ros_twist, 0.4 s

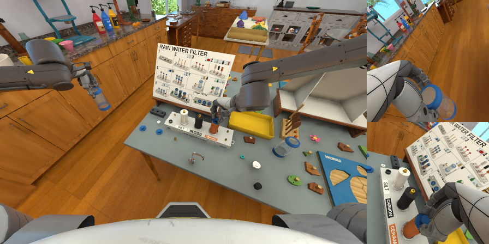R 523 -162 150, 0 0 -100, 94 35 0, 20, tips 15 31 134, 26 67 136, 7 67 135, -11 45 61. L 638 440 224, 0 0 -100, -94 -34 1, 51, tips 13 -16 134, 26 -84 136, 7 -82 135, -11 -47 60. Base. Head 0 50. Camera 132 1 594, 64 0 -77, 0 -100 0

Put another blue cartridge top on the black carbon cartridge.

right_twist: {linear: {x: 0.005, y: 0.150, z: 0.066}, angular: {x: 0.00, y: 0.00, z: -0.09}}
right_gripper: {position: 0.032}
right_thumb: {thumb_x: 0.000, thumb_y: -0.006, thumb_z: 0.000}
right_index: {index_x: 0.000, index_y: 0.008, index_z: 0.000}
right_middle: {middle_x: 0.000, middle_y: 0.011, middle_z: 0.000}
right_ring: {ring_x: 0.000, ring_y: -0.004, ring_z: 0.024}
left_twist: {linear: {x: 0.000, y: -0.001, z: 0.001}, angular: {x: 0.00, y: 0.00, z: 0.00}}
left_gripper: {position: 0.036}
left_thumb: {thumb_x: 0.000, thumb_y: 0.000, thumb_z: 0.000}
left_index: {index_x: 0.000, index_y: 0.000, index_z: 0.000}
left_middle: {middle_x: 0.000, middle_y: 0.000, middle_z: 0.000}
left_ring: {ring_x: 0.000, ring_y: 0.000, ring_z: 0.000}
cmd_vel: {linear: {x: 0.000, y: 0.000}, angular: {z: 0.000}}
head: {pan: 0.00, tilt: 0.00}
